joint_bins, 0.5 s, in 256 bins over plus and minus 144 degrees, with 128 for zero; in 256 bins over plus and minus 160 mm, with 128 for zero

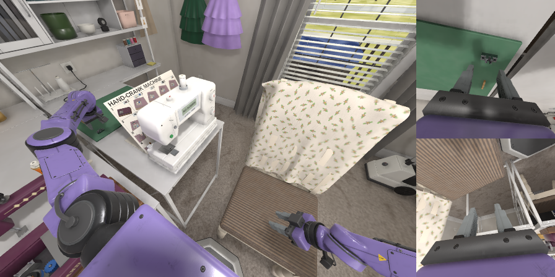R joints 132 42 16 136 51 5 -148, 363 -115 -3, 16 57 -81, -96 28 0, 40. L joints 109 88 57 38 -76 -74 65, 293 903 67, 0 44 -90, -100 0 0, 53. Torso joints 642. Base. Camera 118 42 597, 58 35 -74, 52 -85 0

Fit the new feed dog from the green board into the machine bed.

128 128 128 128 130 128 126 109 127 128 130 128 128 128 128 143 126 128 128 128
